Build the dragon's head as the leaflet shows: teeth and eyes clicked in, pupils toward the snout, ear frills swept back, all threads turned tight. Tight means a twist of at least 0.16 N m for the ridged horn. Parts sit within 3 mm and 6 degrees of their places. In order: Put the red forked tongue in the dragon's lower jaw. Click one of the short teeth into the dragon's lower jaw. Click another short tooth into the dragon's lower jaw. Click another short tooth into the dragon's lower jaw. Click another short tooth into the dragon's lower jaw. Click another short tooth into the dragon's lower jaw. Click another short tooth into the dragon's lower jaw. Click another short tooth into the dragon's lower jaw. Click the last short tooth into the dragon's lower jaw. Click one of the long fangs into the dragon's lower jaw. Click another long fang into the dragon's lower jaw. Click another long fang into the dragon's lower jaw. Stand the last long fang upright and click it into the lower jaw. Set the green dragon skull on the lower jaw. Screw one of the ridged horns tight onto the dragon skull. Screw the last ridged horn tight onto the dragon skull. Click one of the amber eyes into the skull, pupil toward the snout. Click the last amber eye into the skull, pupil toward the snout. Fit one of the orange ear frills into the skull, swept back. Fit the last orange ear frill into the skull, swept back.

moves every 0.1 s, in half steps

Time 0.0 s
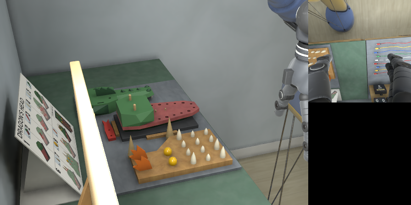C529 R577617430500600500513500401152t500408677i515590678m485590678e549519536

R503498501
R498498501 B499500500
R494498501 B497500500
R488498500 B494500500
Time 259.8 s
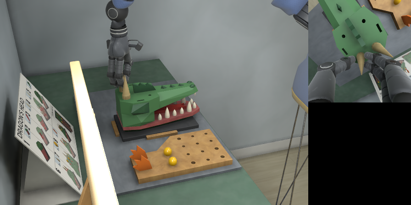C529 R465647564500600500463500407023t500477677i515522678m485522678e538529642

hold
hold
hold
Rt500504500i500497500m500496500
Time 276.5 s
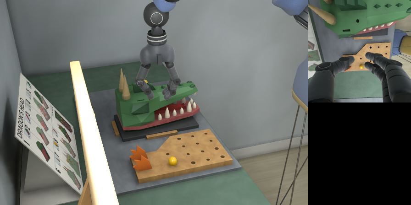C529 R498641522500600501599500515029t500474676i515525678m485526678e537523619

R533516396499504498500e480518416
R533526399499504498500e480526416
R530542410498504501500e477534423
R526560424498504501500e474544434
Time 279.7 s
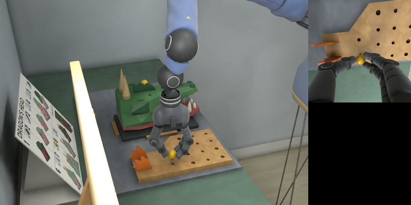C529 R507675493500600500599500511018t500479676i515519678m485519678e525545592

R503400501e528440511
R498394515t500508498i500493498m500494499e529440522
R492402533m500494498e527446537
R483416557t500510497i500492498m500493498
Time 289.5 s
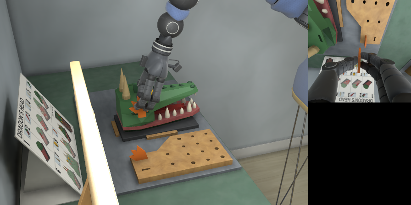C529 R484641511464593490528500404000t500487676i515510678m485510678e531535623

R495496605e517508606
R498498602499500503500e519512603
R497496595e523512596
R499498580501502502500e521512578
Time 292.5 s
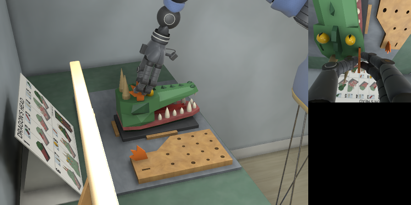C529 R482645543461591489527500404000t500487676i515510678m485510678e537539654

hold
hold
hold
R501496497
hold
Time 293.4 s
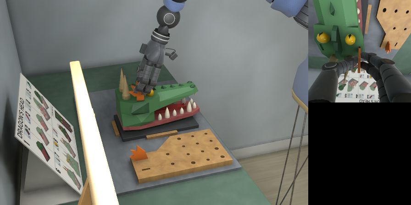C529 R482645543461591489527500404000t500487676i515510678m485510678e537539654

R503500498
hold
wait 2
R501500497
R501504497501498497500
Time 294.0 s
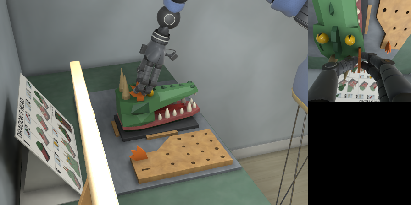C529 R482645543461591489527500404000t500487676i515510678m485510678e537540654

R499508498500498493500
R499508498501500490500
R499508498500500493500
R501508497500500496500e496506498
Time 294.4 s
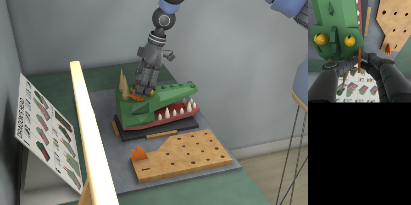C529 R481647543466593489528499404000t500487676i515510678m485510678e536541653

R502508499
R501504497
R502504499i500487495m500487494
hold
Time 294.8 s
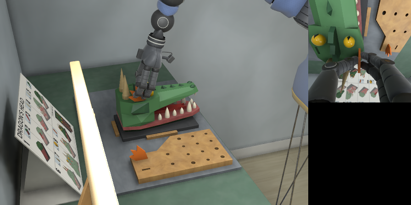C529 R481649543467594489528499404000t500487676i515510678m485510678e535542653

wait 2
Rt500508497i500493497m500493497
Rt500501500i500499500m500499500
Rt500499500i500501500m500501500
Rt500497500i500503500m500503500
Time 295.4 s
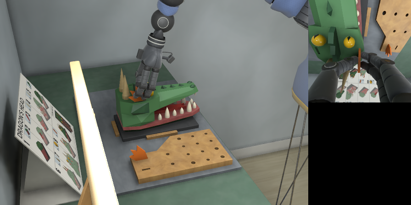C529 R481649543467594489528499404004t500485676i515511679m485511678e535542653

Rt500497499i500504499m500504499
Rt500493500i500509500m500509500
Ri500508500
hold
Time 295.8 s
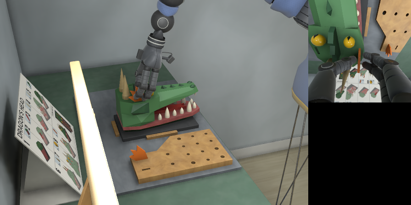C529 R481649543467594489528499404018t500479676i515519678m485519678e535542653

Rm500502500
hold
R503490498
R503476498
R502458496
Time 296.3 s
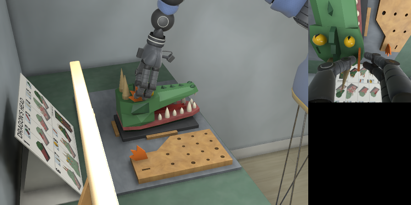C529 R481647543467594489528499404020t500478676i515521678m485520678e536541653

R501442495
R502442485
R502456464e501474467
R502474438
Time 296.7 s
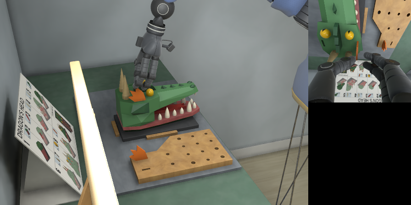C529 R481637539467594489528498404020t500478676i515521678m485520678e538535650

R501488413503500501500
R502498398
R502504391e474498399
R502512398e477502404
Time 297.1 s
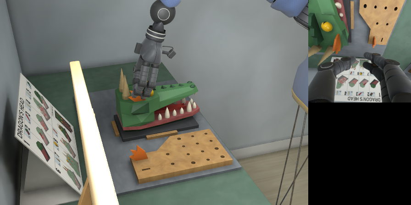C529 R481636519467594490528500404020t500478676i515521678m485520678e533533631

R504524409500500500500e477514411
R505544422
R503564440
R501582460
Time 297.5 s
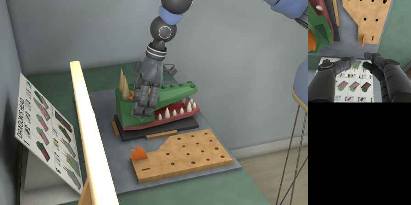C529 R482646503468594491527500404020t500478676i515521678m485520678e528538614

R502594480e472556473
R503600493e474558483
R505598497e474560488
R504592500
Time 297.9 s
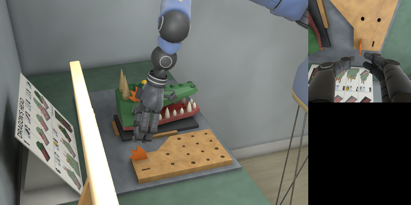C529 R481667500468594491527500404020t500478676i515521678m485520678e523549609

R503578501
R502560499
R503540498
R503524498
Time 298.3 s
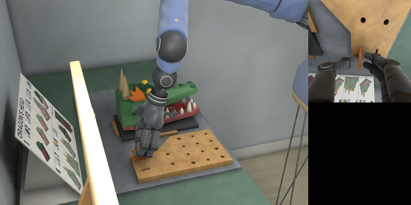C529 R481681500468594490528500404020t500478676i515521678m485520678e519558607

R502510499
hold
hold
R504496500t500502500i500496500m500497500
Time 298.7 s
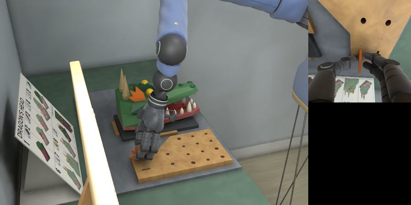C529 R481682500467594490528500404020t500478676i515521678m485520678e519559608

R507494500t500504500i500495500m500495500
R506494499i500495500
Rt500504501i500495500m500495500
Rt500504500i500495500m500495500
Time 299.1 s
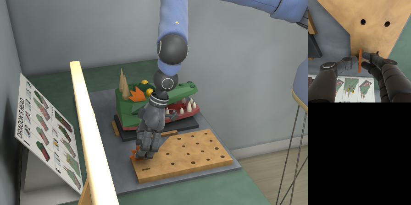C529 R482682500467594490528500404010t500482677i515515678m485515678e519559608

Rt500504500i500495500m500495500
Rt500505500i500494500m500495500
Rt500505500i500494500m500495500
Rt500501500i500498499m500499500
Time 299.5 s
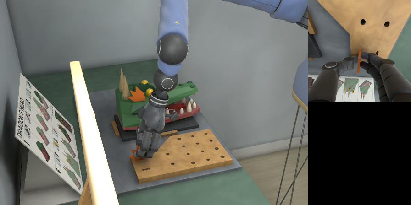C529 R482682500467594490528500404003t500486677i515511679m485511679e519559608

Rt500506497i500494497m500495498
Rt500513493i500489494m500490495
Rt500517491i500486493m500487493
R502492499t500516492m500488494e502494496
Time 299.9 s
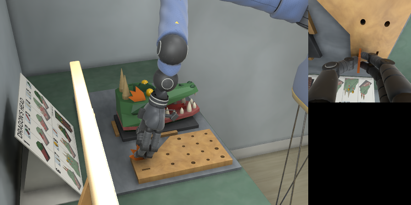C529 R482682500467594490528500404000t500487676i515510678m485510677e519559608

R503486501t500516493i500486494m500487495
R503476501m500487495
R502466499
R502452499
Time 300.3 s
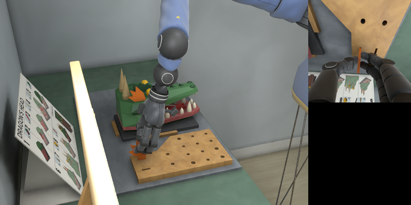C529 R482676501467594490528500404000t500487676i515510678m485510678e520556608

R503436498
R504414495e518454503
R502400496e523444503
R502392496e525442506
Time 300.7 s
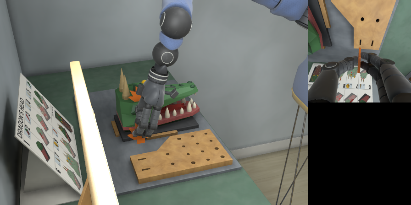C529 R482658500467594490528500404000t500487676i515510678m485510678e524546610

R502392499e526446508
R500396507
R499398517
R496410540501502502500e530452538
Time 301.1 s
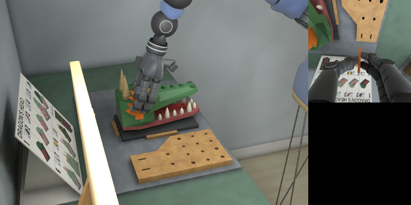C529 R482637503467594490528499404000t500487676i515510678m485510678e530534614

R496424559e543434549
R492440577501500502500e544444565
R492454591501500502500e533470583
R491474601499500503500e524496595
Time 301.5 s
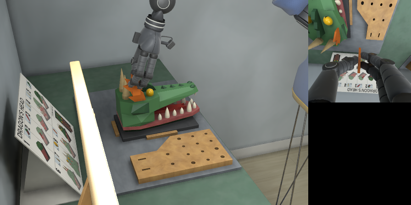C529 R480625521465593490527500404000t500487676i515510678m485510678e539523628

R489486602499500503500e522506599
R489492602e523512596
R489494602501500502500e524516595
R492496603500500504500e527520596
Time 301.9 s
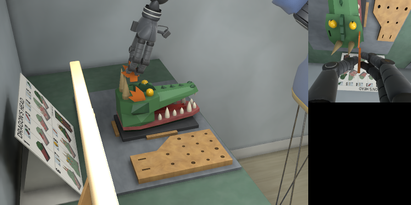C529 R477624543463592489528500404000t500487676i515510678m485510678e544525649

R490498604e529522595
R492508603e528526590
R490518599501502502500e528532586
R492534588e523540577
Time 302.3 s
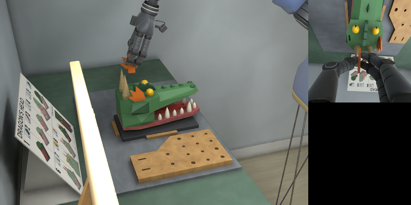C529 R474627565461592489527500404000t500487676i515510678m485510678e551529669

R493548574501500502500e511550566
R496556547e498558550
R499556526501500502500e489552532
R501548509e489538516
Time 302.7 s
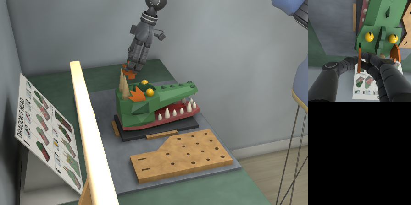C529 R473639575461591489527500404000t500487676i515510678m485510678e551539679

R503530501
R503516498
hold
hold
hold
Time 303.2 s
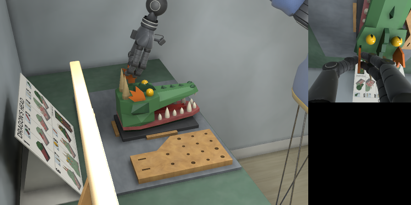C529 R473643575461591490527501404000t500487676i515510678m485510678e550542680

R505502497
R507506496
R507508496
R503504498
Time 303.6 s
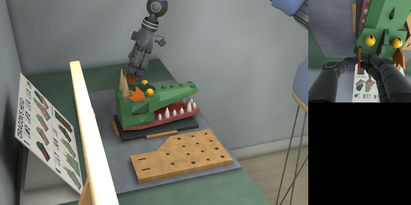C529 R473644575461591490527501404000t500487676i515510678m485510678e550543680

R503504498
R503502498
hold
R502498499
hold
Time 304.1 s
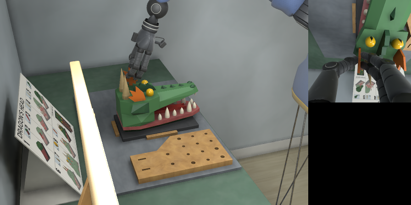C529 R473645575461591490527501404000t500487676i515510678m485510678e550543680

hold
hold
R501502497501500497500m500486494
R499506498501500495500
R498508497500498493500
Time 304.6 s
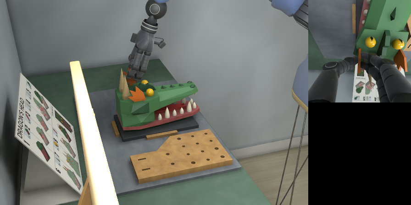C529 R473646575463592490527500404000t500487676i515510678m485510678e549544679

R498506497500498493500
R499506498501500495500
R501508497501500497500
R501508497
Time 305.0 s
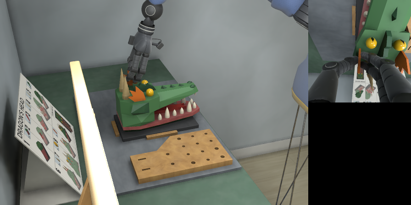C529 R473649575467594490528500404000t500487676i515510678m485510678e547545678

R502504499
R502502499
hold
hold
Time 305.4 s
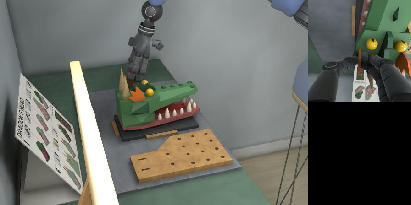C529 R472649575467594490528499404001t500487676i515511678m485510678e547545678

Rt500510496i500492497m500491496
Rt500502499i500499499m500498499
Rt500499500i500501500m500501500
Rt500497500i500502500m500503500
Rt500497500i500503500m500504500
Rt500494500i500507500m500508500
Rt500486500i500515500m500515500
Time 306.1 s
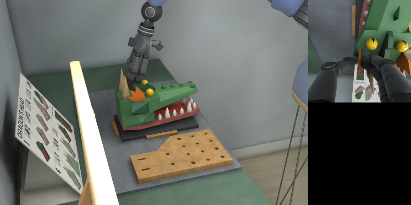C529 R472650575467594490528499404009t500483676i515514678m485515678e547545678

Rt500479500i500522500m500522500
Rt500474500i500526500m500524500
Rt500472500i500527500m500527500
Rt500479500i500524500m500522500
